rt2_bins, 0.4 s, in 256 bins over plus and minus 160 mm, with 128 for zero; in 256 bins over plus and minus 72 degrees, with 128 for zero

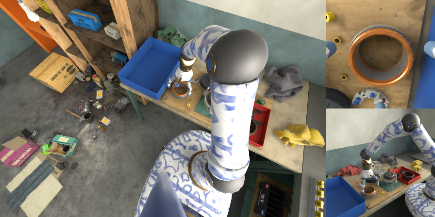R 422 288 84, 0 0 -100, 50 87 0, 131, tips 0 -74 147, 64 36 147, -64 37 147. Base. Camera -8 179 711, 35 19 -92, 48 -88 0

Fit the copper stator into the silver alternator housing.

0 124 129 105 128 128 129 21 128 130 128 127 128 128 128 128 128 128 128 128
